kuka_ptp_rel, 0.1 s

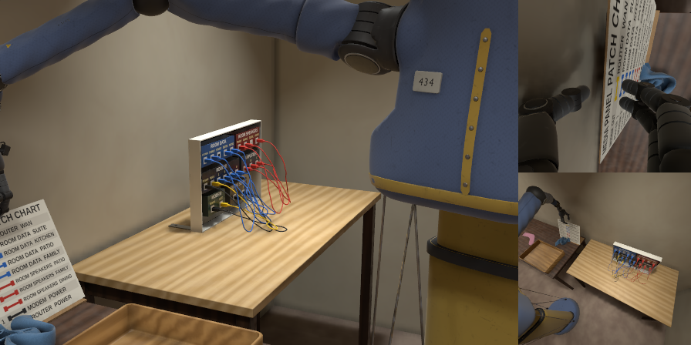R joints -55 115 14 64 -52 23 -17, 653 -994 1107, 4 -14 -99, -29 94 -15, 47, tips 0 -34 177, 15 35 178, -15 35 178. Torso joints 921. Base. Camera 1307 574 1573, -71 -67 -23, -68 73 0

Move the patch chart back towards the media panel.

PTP_REL {A1 -1.48, A2 0.50, A3 0.09, A4 -1.03, A5 0.45, A6 1.84, A7 -0.54}
GRIP(22.6)
SET_thumb({thumb_x 0.0, thumb_y 9.6, thumb_z -3.0})
SET_index({index_x 0.0, index_y -8.0, index_z -2.0})
SET_middle({middle_x 0.0, middle_y -7.1, middle_z -2.0})
